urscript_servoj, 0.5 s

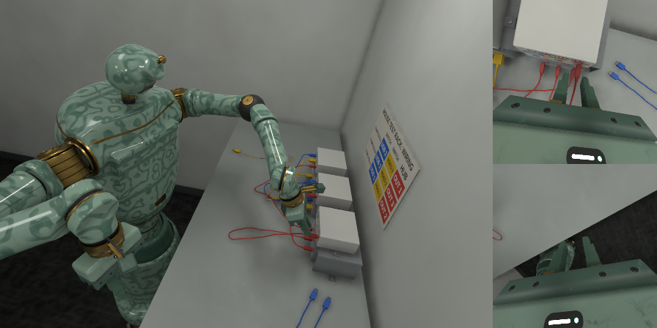R joints 127 77 -94 120 141 -122 86, 424 -363 252, 17 0 -98, 0 -100 0, 30. L joints 115 5 -123 64 107 -70 97, 694 82 130, 49 13 -86, 26 -96 0, 23. Torso joints 272. Base. Camera 736 -525 793, -33 73 -60, 89 46 7
servoj([2.2116, 1.3423, -1.6413, 2.1016, 2.4647, -2.1307, 1.5065]) # right
rq_move(186) # right
servoj([2.0110, 0.0881, -2.1488, 1.1087, 1.8594, -1.2276, 1.7014]) # left
rq_move(202) # left
set_torso([0.272])
set_base([0.000, 0.000, 0.0000])

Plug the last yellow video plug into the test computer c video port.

servoj([2.2106, 1.3425, -1.6411, 2.1022, 2.4637, -2.1302, 1.5067]) # right
servoj([2.1470, 0.5427, -2.1626, 1.7569, 1.5942, -1.0159, 1.4372]) # left
rq_move(174) # left
set_base([0.000, 0.000, -0.0001])
